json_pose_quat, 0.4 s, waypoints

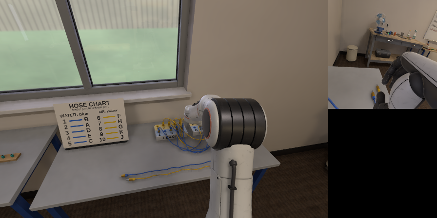R 580 -325 170, 20 -40 -89, -48 -84 26, 11, tips 24 44 155, 25 90 156, 9 62 105, -14 57 94, -30 56 85. Base. Camera 29 140 774, 82 -15 -56, -18 -98 0
{"arm": {"position": [0.580, -0.325, 0.170], "rotation": [0.175, 0.947, -0.226, 0.150], "gripper": 0.011, "thumb": [0.024, 0.044, 0.155], "index": [0.025, 0.090, 0.156], "middle": [0.009, 0.062, 0.105], "ring": [-0.014, 0.057, 0.094], "little": [-0.030, 0.056, 0.085]}, "base": [0.000, 0.000, 0.000]}

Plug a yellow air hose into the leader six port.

{"arm": {"position": [0.544, -0.365, 0.145], "rotation": [0.169, 0.867, -0.430, 0.185], "gripper": 0.010, "thumb": [0.024, 0.043, 0.155], "index": [0.024, 0.089, 0.156]}}
